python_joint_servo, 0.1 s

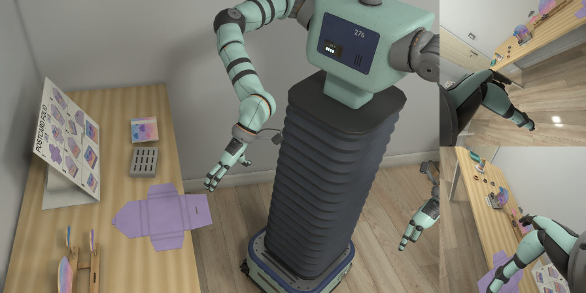R joints 92 21 -94 73 80 -72 105, 559 32 1122, 0 0 -100, 100 0 0, 81, tips 13 -31 89, 18 110 90, 3 110 91. L joints -17 59 17 122 77 -80 38, 343 444 1095, 0 0 -100, -100 0 0, 60, tips 13 10 103, 13 -88 104, 5 -36 63. Torso joints 445. Base. Camera 1108 555 1911, -52 -54 -67, -73 68 3
right.servo_j([1.602, 0.365, -1.645, 1.275, 1.394, -1.261, 1.826])
right.gripper.move(0.081)
right.move_thumb(0.013, -0.031, 0.089)
right.move_index(0.018, 0.110, 0.090)
right.move_middle(0.003, 0.110, 0.091)
left.servo_j([-0.297, 1.021, 0.290, 2.127, 1.340, -1.394, 0.666])
left.gripper.move(0.060)
left.move_thumb(0.013, 0.010, 0.103)
left.move_index(0.013, -0.088, 0.104)
left.move_middle(0.005, -0.036, 0.063)
torso.move(0.445)
base.move(0.000, 0.000, 0.000)

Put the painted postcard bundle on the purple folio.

right.servo_j([1.596, 0.481, -1.658, 1.415, 1.375, -1.284, 1.896])
right.move_thumb(0.013, -0.024, 0.094)
right.move_index(0.018, 0.104, 0.094)
right.move_middle(0.003, 0.106, 0.093)
left.servo_j([-0.201, 1.055, 0.195, 2.158, 1.335, -1.447, 0.772])
left.gripper.move(0.048)
left.move_thumb(0.013, 0.001, 0.102)
left.move_index(0.013, -0.079, 0.102)
left.move_middle(0.005, -0.037, 0.063)
